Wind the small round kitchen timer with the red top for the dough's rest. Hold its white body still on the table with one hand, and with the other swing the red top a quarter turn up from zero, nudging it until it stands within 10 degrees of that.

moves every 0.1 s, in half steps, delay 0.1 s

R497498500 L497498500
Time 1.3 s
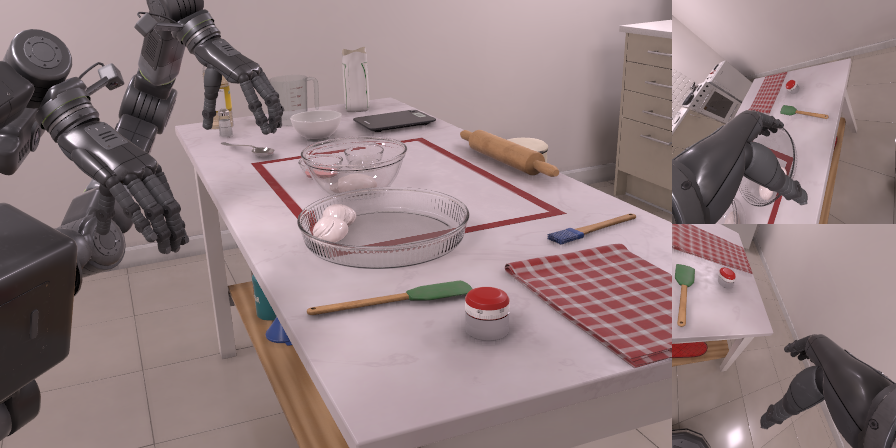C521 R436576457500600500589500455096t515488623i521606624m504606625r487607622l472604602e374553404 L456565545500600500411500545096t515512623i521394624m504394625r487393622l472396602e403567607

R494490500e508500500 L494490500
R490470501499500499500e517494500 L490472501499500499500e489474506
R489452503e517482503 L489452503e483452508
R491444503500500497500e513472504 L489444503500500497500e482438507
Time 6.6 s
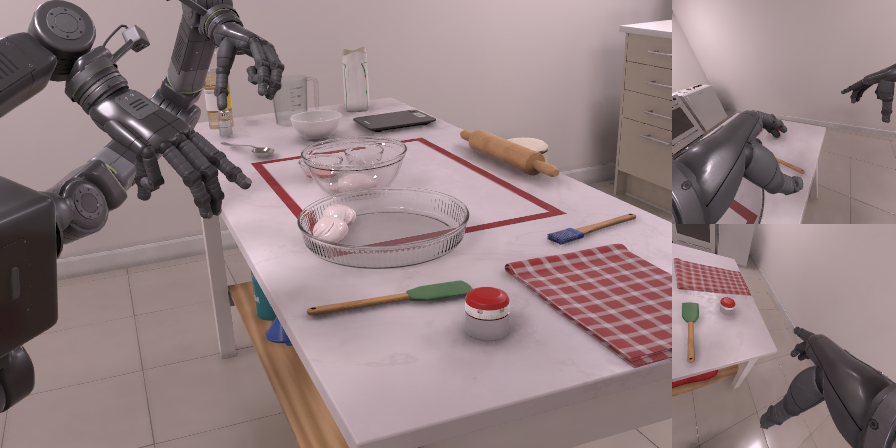C521 R451567461511598514587497451096t515488623i526642600m504606625r487607622l483531586e379547406 L462552534492577437417530547072t515495625i524408626m506408625r490460565l479461559e413580618

R541510510511504489500l501500497 L524502465442508512500t500505499i500499499
R541510510511504489500l500500497 L527500462442508515500m500499500
R540510509513504487500i501504495l500500497 L531502461443508517500
R540510509513504487500l500500497 L536502456443508519500
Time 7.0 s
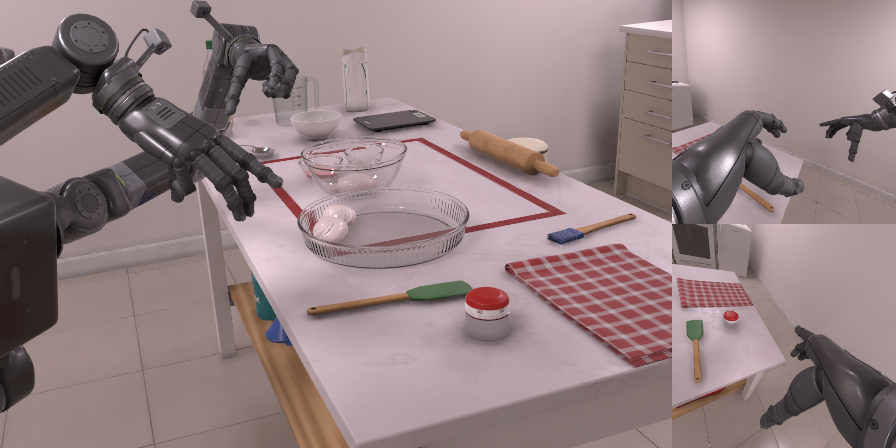C521 R459569464518596520585495448096t515488623i526643598m504606625r487607622l483531582e382549407 L466551527483549415417539539077t515499624i524407625m507407625r490460566l478461560e420595617

R538508510511504489500l500500497 L537500452445508521500
R535508510511504489500i500500499l500500497 L538500451449508522500
R534508509511502489500l500500497 L541502454453506524500e518516485
R531508506510502490500i500498502l500500497 L546500452460502525500e536530471
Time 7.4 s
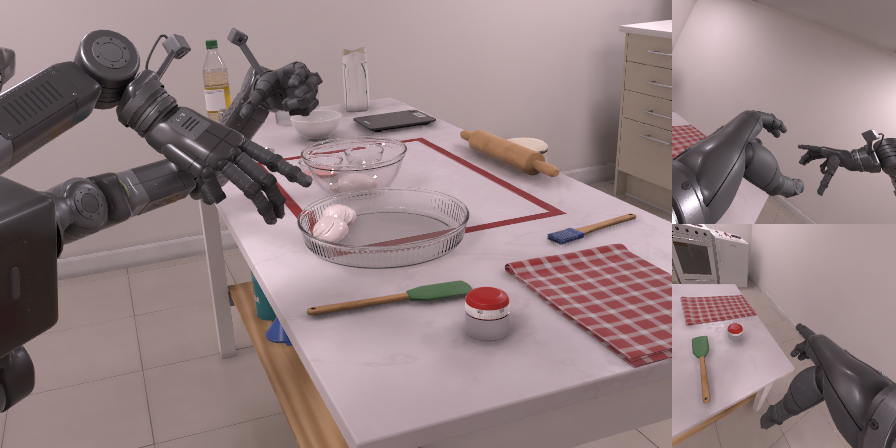C521 R468571466526593527584493445096t515488623i527646594m504606625r487607622l483531578e386552408 L475551518473512405413539530078t515500624i524407625m507407625r490460566l478461560e423604615

R531508506510502490500i500498502l500500497 L547500448463502528500e551542455
R532510507510502490500l500500497 L556504440469502534500
R537510509511502489500l499500497 L570506431471502542500
R537508509511502489500l499501497 L575502428480498545500
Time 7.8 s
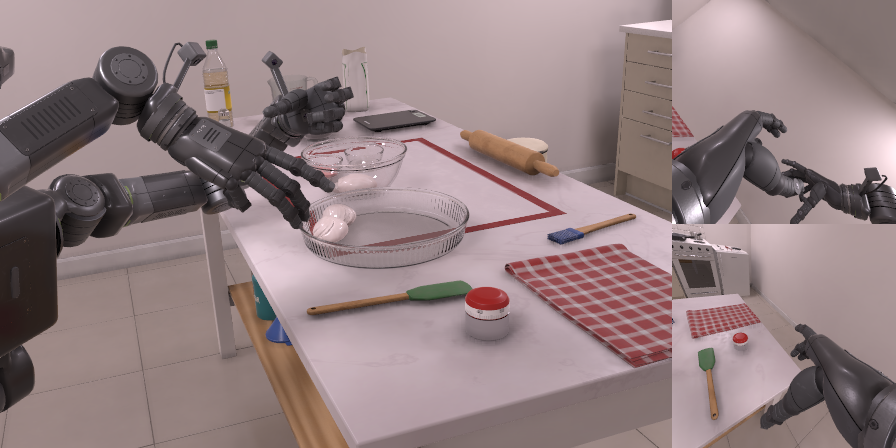C521 R476574469533588534582492444096t515488623i527643596m504606625r487607622l483531574e389557408 L488550505472479406405524523078t515500624i524407625m507407625r490460566l478461560e435611604

R535510507511502489500l499501497 L574506433494494548500e544458459
R535510507510502487500l500501497 L571508441505490548500e534440469
R534510509511502486500 L568512452518484550500e530438470
R537512509513502487500 L567514462528480548500e530446465
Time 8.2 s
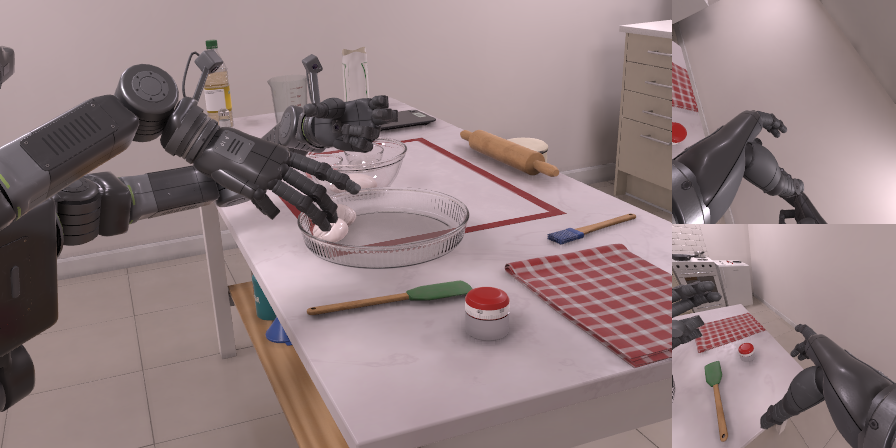C521 R483576470539583540581490442096t515488623i527643596m504606625r487607622l482532570e392559409 L501551494483470406402497519078t515500624i524407625m507407625r490460566l478461560e442605598

R541512507513502487500 L564514474536476545500
R542512506513502487500 L557514481541474541500
R540512506511500486500 L545514486544474536500
R538512507513500485500 L537514489546474533500
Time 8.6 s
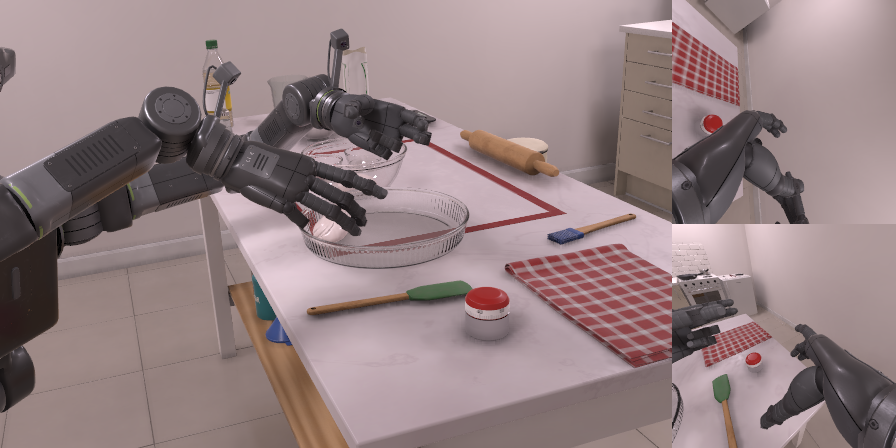C521 R494579473547575547579488440096t515488623i527643596m504606625r487607622l482532570e396566411 L516556488506496400408462496078t515500624i524407625m507407625r490460566l478461560e450592587

R538512504513500485500 L530516493549474530500
R538514504514500486500 L527518496549474527500
R540514506514500486500 L524520499551474526500
R538514507514500486500 L521520499551472523500e510434428
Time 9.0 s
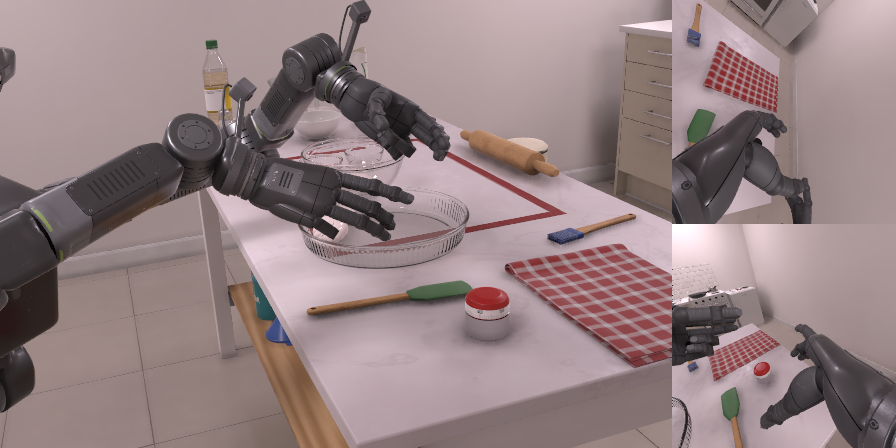C521 R502582475553565554578486439096t515488623i527643596m504606625r487607622l482532570e399572412 L523562488521531407420450465078t515500624i524407625m507407625r490460566l478461560e454581575

R538514504513498485500 L518520502552472522500
R537514503513498485500 L516520504552474519500
R537516503513498485500 L513524504554474517500
R537516503513498485500 L511526506554476514500e493448411
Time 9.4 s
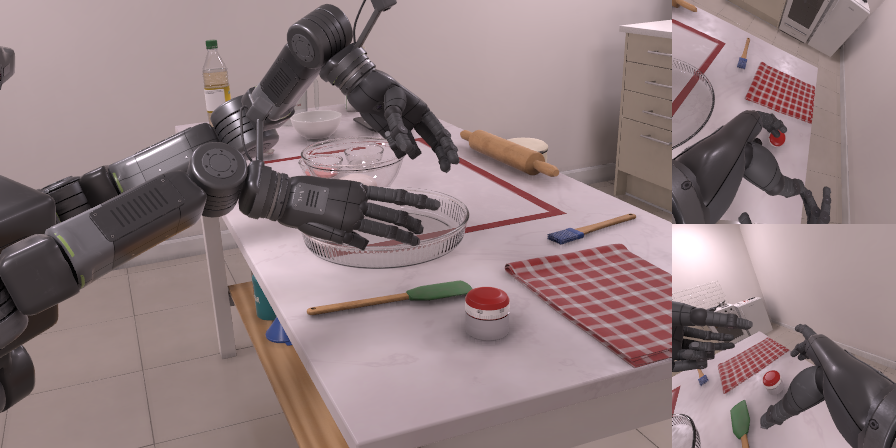C521 R511585476558555560578484439096t515488623i527643596m504606625r487607622l482532570e402578414 L527568490529565429437458435078t515500624i524407625m507407625r490460566l478461560e455569559

R537518503513498485500 L510526507555476513500
R537516503513496485500e514528520 L507526510555476510500
R534514500513496485500e510516518 L504528510554478509500
R528512500511496486500e508518517 L503526509548482506500
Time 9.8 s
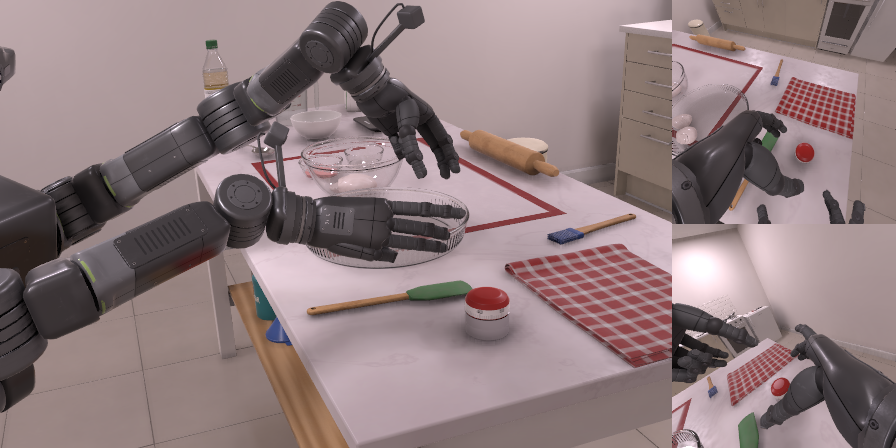C521 R518588477561544565578482440096t515488623i527643596m504606625r487607622l482532570e404584416 L529573492531586459450478416078t515500624i524407625m507407625r490460566l478461560e453562546

R520512500510498490500e514528517 L501520507538486504500
R516506499507498493500 L500514506528490503500
R507502499 L497508506516494502500
hold
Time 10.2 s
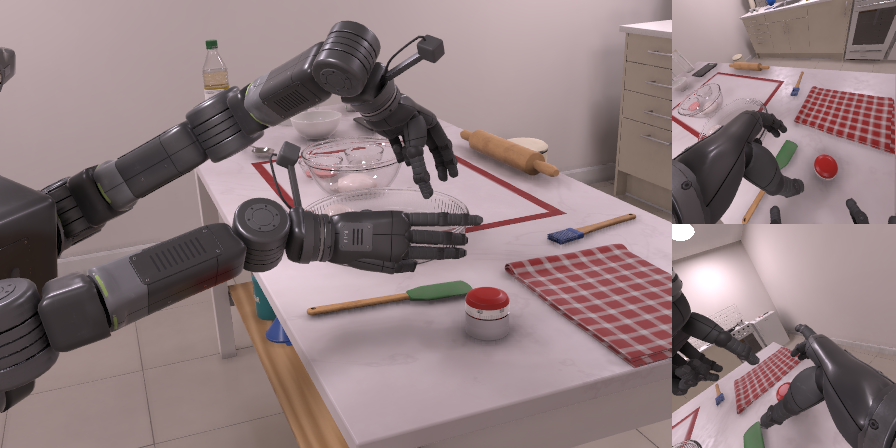C521 R523590477562536569578481440096t515488623i527643596m504606625r487607622l482532570e406588419 L530578495530594484458498409078t515500624i524407625m507407625r490460566l478461560e452562531

hold
hold
hold
hold
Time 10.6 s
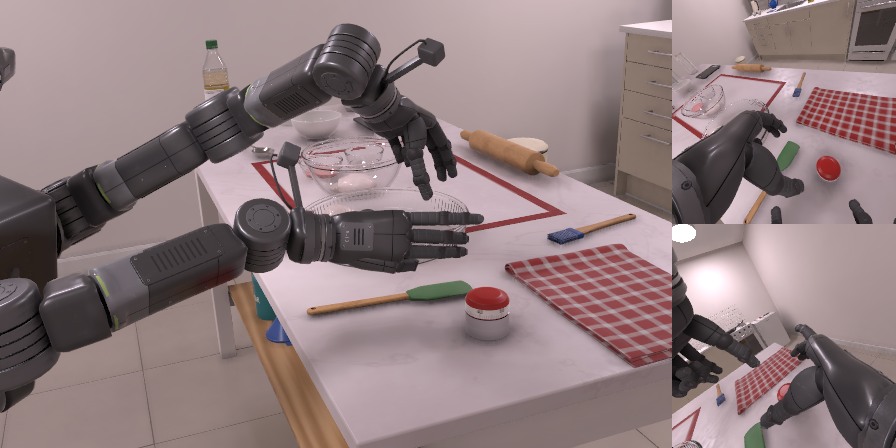C521 R523590477562536569578481440096t515488623i527643596m504606625r487607622l482532570e406588419 L530578495530594485459498409078t515500624i524407625m507407625r490460566l478461560e452562531

L496496499
L494496497
hold
hold
hold
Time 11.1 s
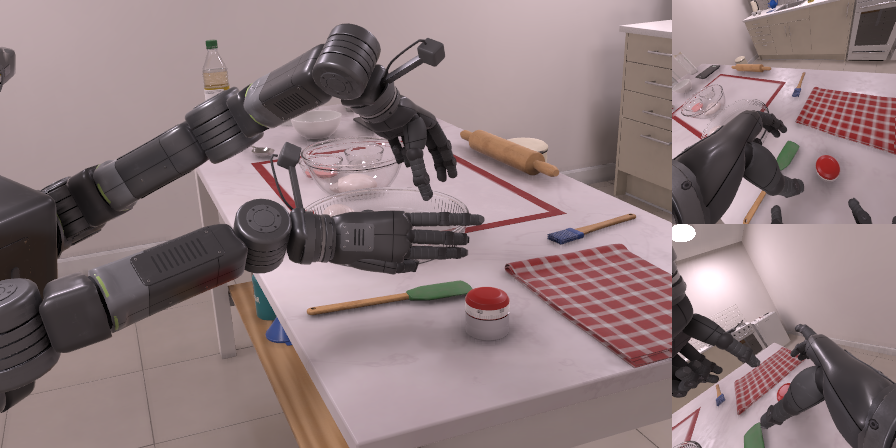C521 R523590477562536569578481440096t515488623i527643596m504606625r487607622l482532570e406588419 L530578495530594485459498409078t515500624i524407625m507407625r490460566l478461560e452562531

hold
Le494490494
Le489480494
Le486476494
R496498499 Le486478491
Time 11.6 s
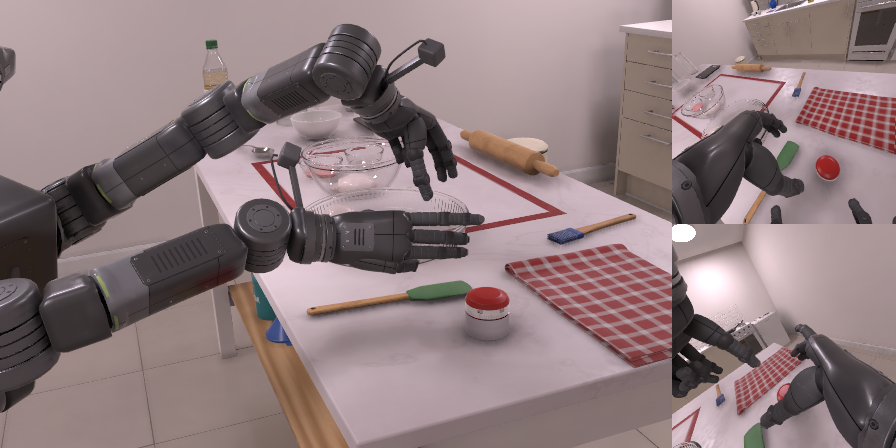C521 R523590477562536569578481440096t515488623i527643596m504606625r487607622l482532570e406588419 L530578495530594485459498409078t515500624i524407625m507407625r490460566l478461560e451559531

Le483478491
Le485480487
Le485482487
Le485484484
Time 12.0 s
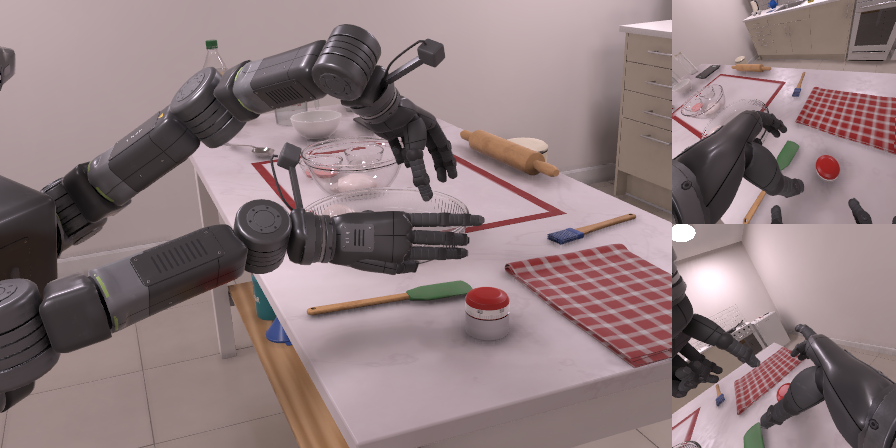C521 R523590477562536569578481440096t515488623i527643596m504606625r487607622l482532570e406588419 L530578495530594485459498409078t515500624i524407625m507407625r490460566l478461560e447554530

Le485484484
Le485486482
hold
hold
